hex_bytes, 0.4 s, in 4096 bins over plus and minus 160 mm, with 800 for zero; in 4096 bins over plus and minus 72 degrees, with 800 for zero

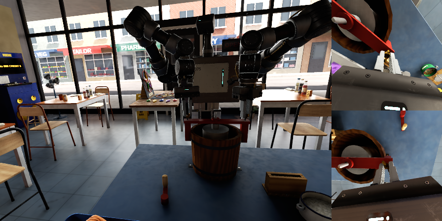R 87 215 724, 1 97 -23, -100 0 -5, 14. L 326 217 679, 0 100 0, 95 0 30, 15. Base. Camera 482, -1 26 97, 100 5 0

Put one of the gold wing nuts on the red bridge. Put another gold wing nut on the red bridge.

7EE8008508057F6803BF67FC80685B800800800FF7800800800
